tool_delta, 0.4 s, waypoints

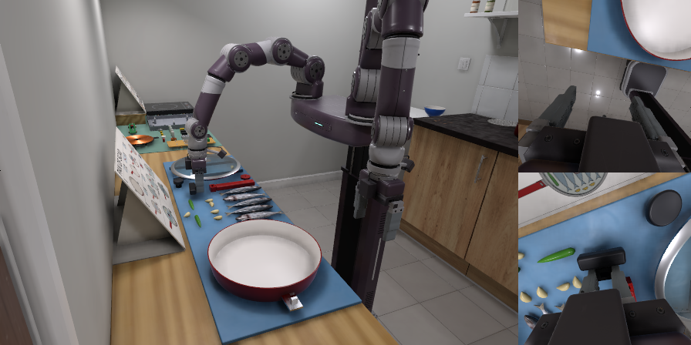R -208 533 1114, 0 100 0, -23 0 97, 25. L 278 408 674, 0 100 -1, -37 1 93, 94. Base. Camera 577, 1 39 92, 100 -2 0

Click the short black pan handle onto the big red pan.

R452380467500500570487 L499499500500500500500 B500500500
